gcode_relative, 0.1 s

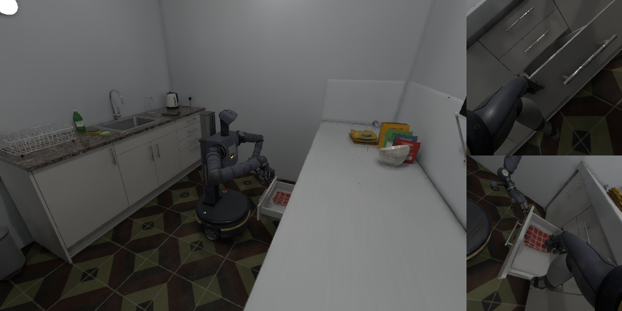R 474 -183 743, 0 0 -100, 18 98 0, 70, tips 15 4 124, 21 89 126, 4 89 126, -12 90 122, -27 88 109. L 366 203 466, 41 -13 -90, -86 28 -43, 96, tips 15 12 123, 21 -102 125, 4 -106 126, -12 -104 122, -28 -104 102. Base. Camera 842 -1462 1525, -40 82 -41, 90 44 -1

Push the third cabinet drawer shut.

T1 G91 G1 X0.0 Y0.0 Z0.0 A0.0 B0.0 C0.0 S69.6
T2 G91 G1 X12.0 Y-1.0 Z-1.0 A-0.3 B-0.9 C1.0 S96.0
